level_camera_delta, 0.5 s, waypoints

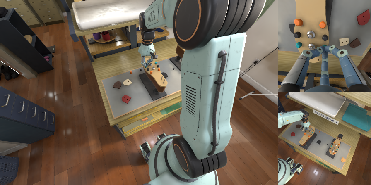R 44 464 525, 1 100 1, -100 1 2, 0, tips 0 -6 147, 7 5 148, -7 5 148. Base. Camera 662, 0 84 54, 100 0 0

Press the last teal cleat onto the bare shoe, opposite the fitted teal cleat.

R499516500500500500501t500508495i492494494m509494494 B500500500
